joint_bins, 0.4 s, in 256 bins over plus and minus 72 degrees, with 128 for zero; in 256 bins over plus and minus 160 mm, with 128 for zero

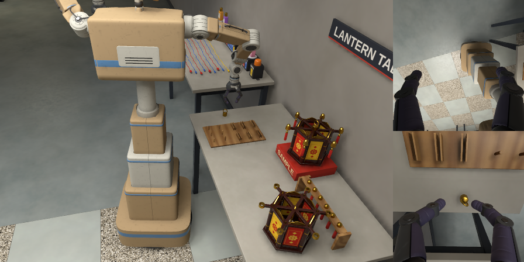R joints 42 71 -92 88 -42 -12 -1, 234 -501 141, 0 0 -100, -22 98 0, 45, tips 0 -31 146, 0 30 147. L joints 132 38 -111 112 -84 32 -111, 354 282 544, 0 0 -100, 0 -100 0, 126, tips 0 75 146, 0 -74 147. Torso joints 734. Base. Camera -1468 -249 1231, 79 -1 -62, 0 -100 2

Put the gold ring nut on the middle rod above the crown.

128 128 128 128 128 128 128 91 128 128 128 128 128 128 128 128 128 128 128 128 128 255 128 128 128 128 128 128 128 144 144 136
